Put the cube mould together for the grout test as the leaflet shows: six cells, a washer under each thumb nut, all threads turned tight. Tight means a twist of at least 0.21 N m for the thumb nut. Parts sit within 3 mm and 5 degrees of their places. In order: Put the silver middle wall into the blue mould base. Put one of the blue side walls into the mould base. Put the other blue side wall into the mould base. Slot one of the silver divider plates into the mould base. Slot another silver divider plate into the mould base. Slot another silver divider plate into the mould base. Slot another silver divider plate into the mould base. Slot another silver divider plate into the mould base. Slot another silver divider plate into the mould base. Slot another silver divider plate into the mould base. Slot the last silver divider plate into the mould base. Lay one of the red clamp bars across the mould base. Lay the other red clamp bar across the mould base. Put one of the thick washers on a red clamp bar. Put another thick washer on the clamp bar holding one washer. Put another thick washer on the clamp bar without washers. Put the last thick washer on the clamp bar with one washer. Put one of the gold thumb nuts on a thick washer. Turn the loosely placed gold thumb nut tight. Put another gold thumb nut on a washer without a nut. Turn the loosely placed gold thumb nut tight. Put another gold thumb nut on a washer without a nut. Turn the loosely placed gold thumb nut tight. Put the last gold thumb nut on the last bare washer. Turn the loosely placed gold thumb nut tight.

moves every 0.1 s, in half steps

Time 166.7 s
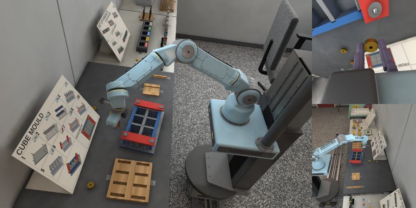C546 R476706415498600500478500403027e541626454

R526488475502416499500
R519494482502442499500e498508518
R510498490499470498500e488522532
R508504494499482496500e481542542
R507504493501484497500e474564554
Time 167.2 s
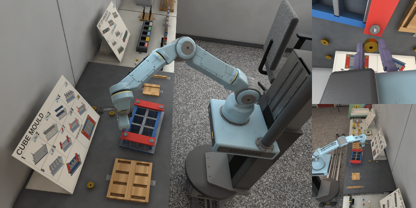C546 R480704411500600500526500403027e540629460

R502498499498490501500e477564555
R498494504
Re497512509
R501500497501500502500
hold
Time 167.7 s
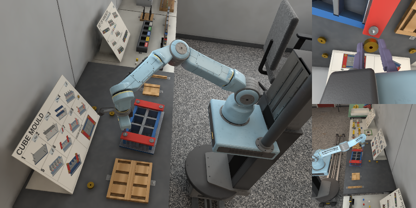C546 R480704410499600500530500405027e537638467

hold
hold
R508508494499506498500
R517516489501514497500
R515516490502512499500
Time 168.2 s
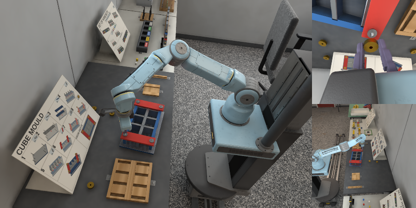C546 R482705409499600500525500403027e537639467

R508508494500506500500
R503504498
R502504499
R500504500
R500504500
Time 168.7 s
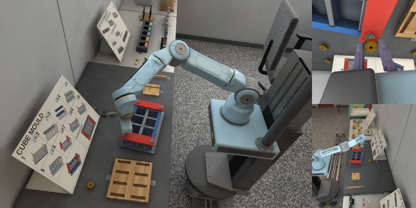C546 R483707409499600500523500403027e536639467

R500502500500502500500
hold
hold
hold
R497500499
R496500498503502501500
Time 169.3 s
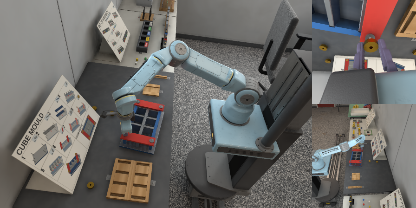C546 R483707409499600500522500402027e536639467

R497502499
R500502500501500502500
R499506503
R500508500
R500510500
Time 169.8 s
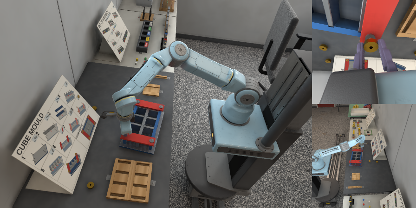C546 R483709408499600501521501402027e536640466

R500510500
hold
hold
R503500501499530498500e499506506
R506502501498564497500
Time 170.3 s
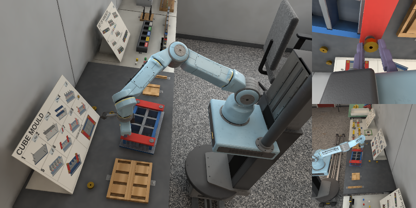C546 R483710408499600501512501401027e536641467

R509502499499582498500
R509502499502590499500e501498504
R509502496502594499500e501500504
R508502494502596499500e500500500
R507502493502596499500e502496496
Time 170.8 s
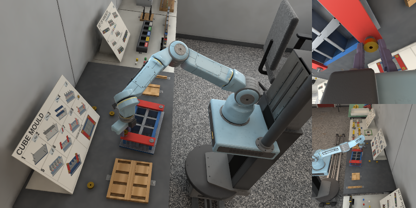C546 R486710407500600500434500425027e536640468

R504502492503594501500e500496493
R504502492504596499500e499498491
R503502491503598498500e499498488
R500502490502598499500e498498487
R498502489502598499500e498500487
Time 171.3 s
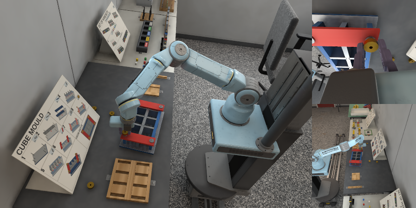C546 R487710405499600500400499505027e536639466

R496502491503598498500e497504485
R494502492503600498500
R493502493502600499500
R491502494502600499500e498502487
R489502495502602499500e497506488
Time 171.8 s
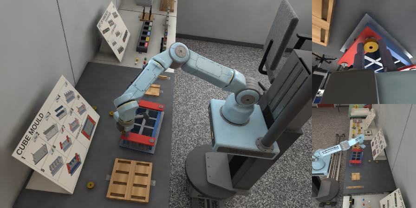C546 R485710402500600500445500583027e536639462

R489502498502604499500e498504489
R488502501502604499500e498502489
R488502501502604499500e498502489
R488504503502604499500e504488481
R489504505503606498500e515462461
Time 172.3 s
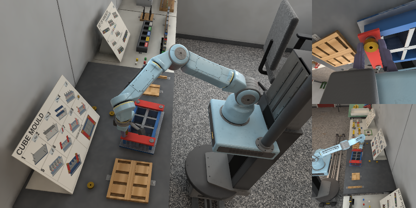C546 R482710402500600499539501592027e536639459

R491504508503604498500e520446445
R492502510503606501500e521452449
R493502512503604501500e513472467
R496502512502604499500e508484483
R496502512502604499500e507488488
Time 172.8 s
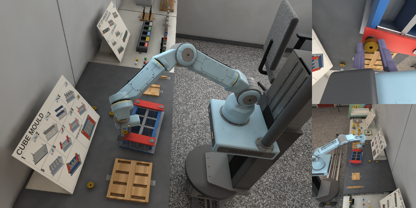C546 R480710404500600499598500518027e540628449

R499502513503604498500e508488487
R501502512502604499500e507488488
R504502509502602499500e508486490
R504500509502602499500e509484489
R505500507502586499500e509486489
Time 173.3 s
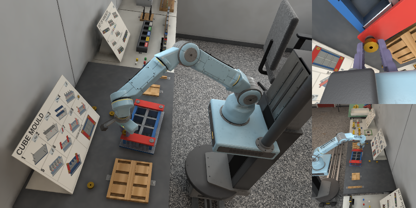C546 R481710407500600500570500429027e542625446

R503500505500560500500
R501500502501542502500
R503502501501538502500e513484467
R503502501500536500500e522478437
R503502501503536501500e527480423
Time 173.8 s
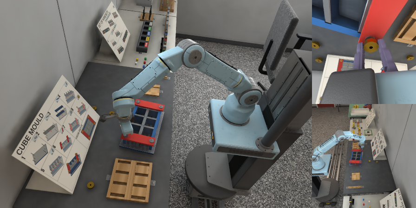C546 R483710408501600500531499405027e546620439

R503502501503538501500e528486420
R502500499501540502500e527494416
R502500499501540502500e527502416
R502500499501538502500e524508425
R499498498501522502500
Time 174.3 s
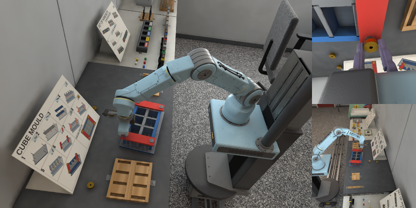C546 R484711409501600499494499400027e553619418

hold
hold
R496500498501500502511
hold
hold
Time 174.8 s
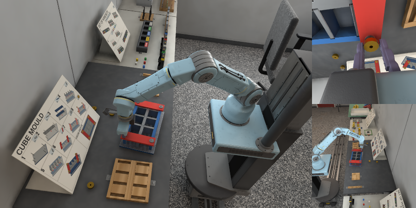C546 R484711409500600500490500400034e553619417

hold
R501500497500492500500e500502493
R497500502500464500500e498504494
R492502506500434500500
R488502503499410498500
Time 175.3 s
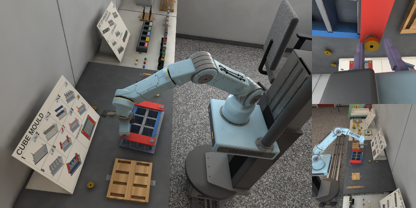C546 R483711409500600500516500401038e553620417

R486500497499394498500
R486500490500386500500
R487500487500386500500
R490500485500386500500
R493500483499388498500
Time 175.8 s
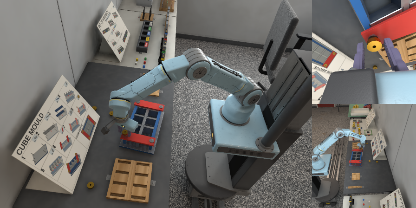C546 R479711407500600500593500465038e548622425

R499500481499386498500
R502502482498388501500
R508500483498386501500
R510500483500386500500e492502527
R511500488500386500500
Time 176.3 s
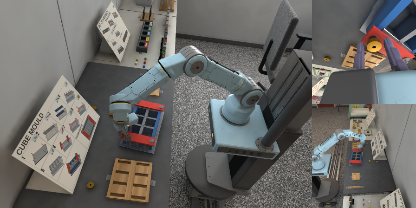C546 R480710402500600500575500566038e546623431

R514500493499388498500
R518500495499386498500
R519500496500386500500
R517500500498386501500
R518500505498388501500
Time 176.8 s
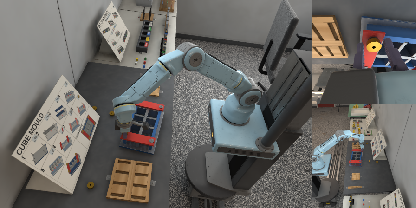C546 R485710401500600500477500597038e545622438

R516500509500390500500
R514500510500392500500
R510500515499392498500e492504542
R507500517497392499500
R504500517497394499500
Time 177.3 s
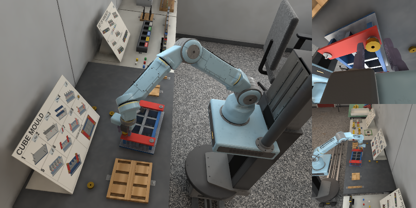C546 R488710404500600500405500530038e544622448

R503500515498396501500
R499500516498398501500
R494500516500402500500
R490500514500402500500
R489500512497404499500
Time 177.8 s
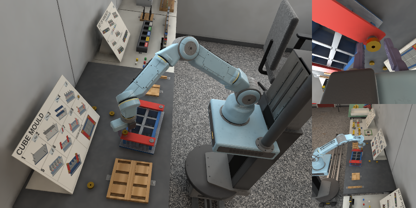C546 R487710408500600501421500439038e542625455

R490500510497404499500e489524530
R488502508500402500500e481544542
R486502505500402500500e475562549
R486502500497410499500e479552534
R488500493497422499492e488528508
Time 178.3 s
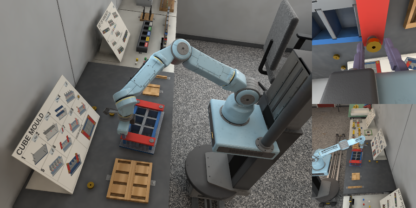C546 R484710410500600500499500400038e537636465

R494500492500448500500e494512495
R498500494500478500500
hold
R500500500500500500470
hold
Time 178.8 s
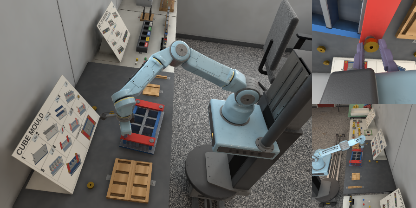C546 R483710408500600500523500403027e537637464

hold
hold
R498500501500502500500
R501500502500524500500
R504500502502554499500
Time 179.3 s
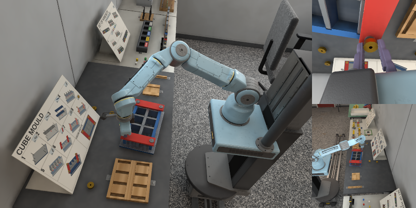C546 R483710408500600500516500401025e537637464

R508502502502578499500e511472485
R512502499503594501500e522446461
R511502498503600501500e529434439
R511500495503604501500e531436425
R508500494504604499500e525456437
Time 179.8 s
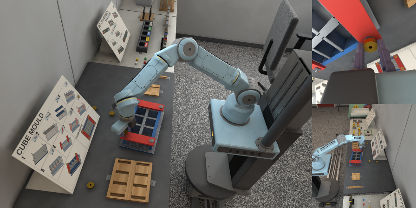C546 R486710408500600499435499424025e542624453

R506500491503604498500
R505500489502604499500
R502500489502606499500
R501500487502608499500
R498500487502608499500
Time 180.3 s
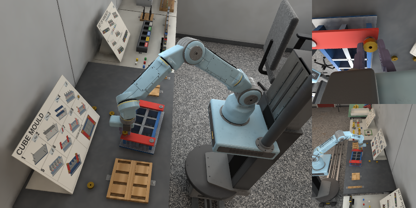C546 R487710405500600499401500514025e546619443

R494500487502608499500
R492500488502610499500
R490500490502612499500
R487500492502614499500
R485500493502614499500
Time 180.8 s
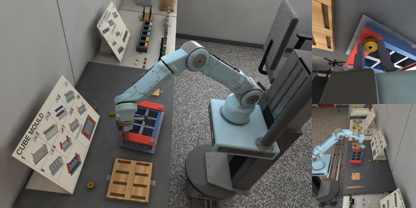C546 R485711402500600500463500593025e548619433

R485500496502612499500
R484500499503612501500
R484500501503612501500
R486500505503612501500
R487500506503614501500
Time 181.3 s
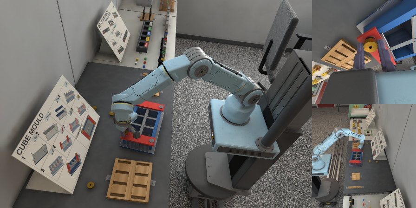C546 R482711403500600500565500576025e549621423

R488500508502612499500
R491500511500614500500
R493500512501612502500e507504478
R496500512503614501500
R499500513500614500500
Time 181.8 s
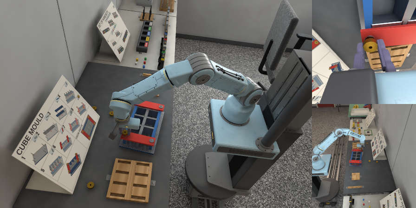C546 R481711406500600500598500479025e551622416

R502500511501612502500
R504500509501614502500
R507500507501614502500
R509500506501612502500
R509500503501598502500
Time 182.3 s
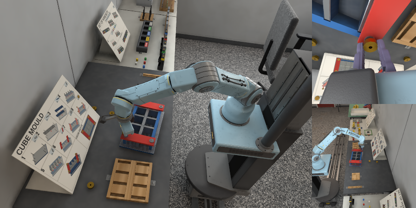C546 R483711408500600500529499404025e555624407

R507500500502580499500
R504498499502548499500
hold
R499498498501502502500
hold
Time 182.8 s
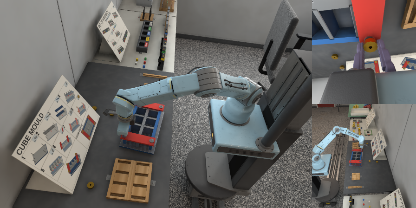C546 R484711409500600500491500400025e557625403

hold
R499498498500500500513
hold
R499500498
hold
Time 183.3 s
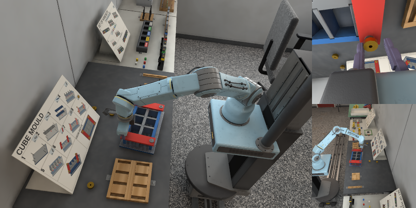C546 R484711409500600500490500401038e557625403

R499502498500494500500
R497502502500470500500
R493502507500440500500
R489502505500414500500
R484500499499396498500
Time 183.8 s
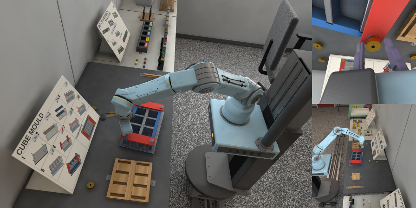C546 R482711409500600500540500408038e555624407

R484500491499388498500
R487502487500386500500
R491500484500386500500
R493500483500388500500
R498500482499388498500
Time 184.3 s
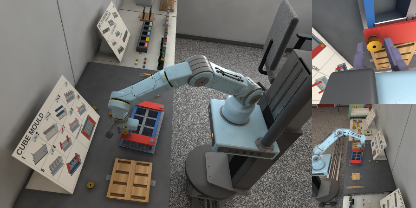C546 R479711406500600500600500492038e551624416

R502500482499386498500
R506498484500388500500
R509500484500388500500
R513500487500388500500
R513500491499388498500
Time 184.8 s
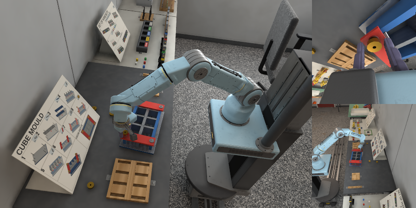C546 R481711401500600500554500584038e549622423

R517500493499386498500
R519502496498388501500
R519500499498388501500
R518498505500386500500e495492542
R516500509500388500500
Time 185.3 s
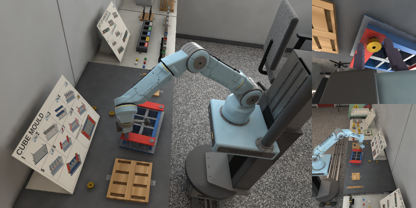C546 R486711401500600500451500587038e548619432

R513500513499386498500
R512500514499390498500
R509500516498392501500
R505500518498392501500
R501500516499392498500
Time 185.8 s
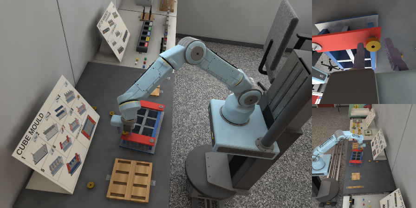C546 R488711405500600500400500502038e546619443

R497502517499392498500
R494500516498396501500
R493500515498400501500
R491500511499398498500e483526543
R488502511499400498500e472546562
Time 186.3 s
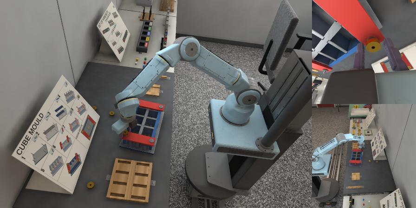C546 R486711409501600501443501418038e543623452

R485502510497402499500e470560569
R485500506497404499500e473566560
R486500497498412501500e478556535
R488500493498426501492e485534510
R494500492500454500500
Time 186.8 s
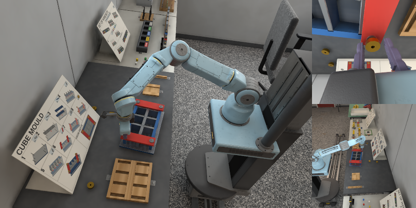C546 R483710409500600500519500402035e537637465

R498502494500482500500
hold
R500500500500500500470
hold
hold
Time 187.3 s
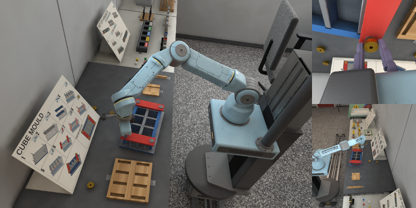C546 R483711408500600500523500403027e537638464

hold
R501500502500504500500
R504500502500530500500
R507500503502558499500
R510500500502580499500e512470482
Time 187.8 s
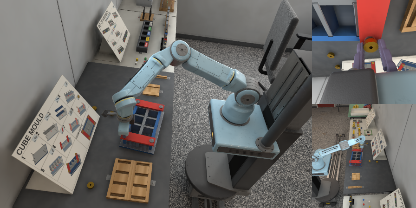C546 R484711408500600500493500400026e537637464

R511500498503594501500e522444458
R511500495503598501500e528434438
R510500493503602501500e531438428
R507498493503602501500e524458440
R506498491503604501500
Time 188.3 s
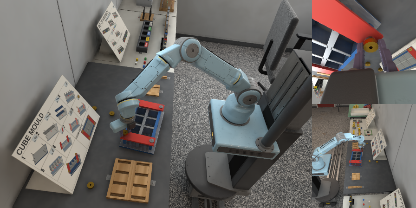C546 R486711407500600499415500448026e543622450

R504498488502604499500
R501498487502606499500
R498498487502608499500
R495498486502608499500
R494500487502608499500
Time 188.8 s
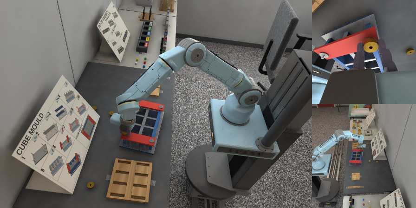C546 R487711404500600500411500545026e546619441

R490500490502610499500
R489500491502614499500
R485500493502614499500
R485500496502612499500
R484500499503612501500
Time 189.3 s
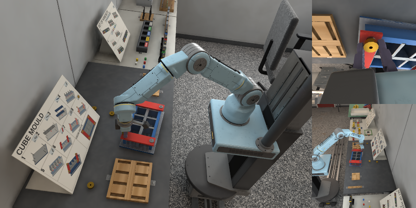C546 R484711402501600500496500600026e548620430

R484500501503614501500
R485500503503614501500
R486500507503612501500
R488500508501612502500e504506478
R491498511503612501500
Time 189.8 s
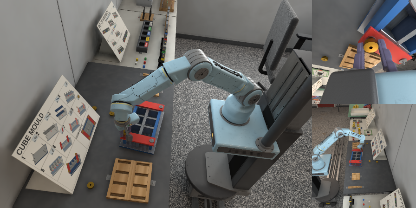C546 R481711403500600500586500550026e550621422

R493498512502612499500
R495498513500614500500
R499498513500614500500
R501498512502612499500
R505498511502614499500
